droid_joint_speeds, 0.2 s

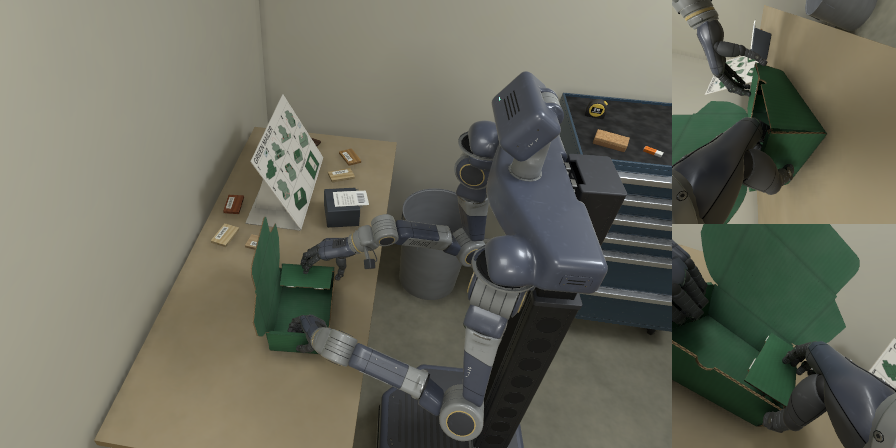R joints 24 -2 -46 113 -18 -61 19, 469 -94 78, 27 1 -96, 96 4 27, 82, tips 15 1 124, 21 95 125, 3 101 124, -12 90 122, -28 92 108. L joints 67 26 -81 94 59 -57 -91, 502 126 35, 58 -2 -81, -3 100 -5, 14, tips 15 -36 122, 20 -65 125, 4 -65 124, -13 -64 121, -28 -64 109. Torso joints 599. Base. Camera 350 957 1241, 6 -73 -68, -99 -10 2

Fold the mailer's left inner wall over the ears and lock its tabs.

[0.00, 0.00, 0.00, 0.00, 0.00, 0.00, 0.00, 0.30, 0.000, 0.000, 0.000, 0.000, 0.000, 0.000, 0.000, 0.000, 0.000, 0.000, 0.000, 0.000, 0.000, 0.000, 0.000, 0.00, 0.00, 0.00, 0.00, 0.00, 0.00, 0.00, 0.99, -0.001, -0.012, -0.006, 0.002, 0.006, -0.008, 0.000, 0.006, -0.005, 0.000, 0.000, 0.000, 0.000, 0.000, 0.000, 0.000, 0.000, 0.000, 0.00]
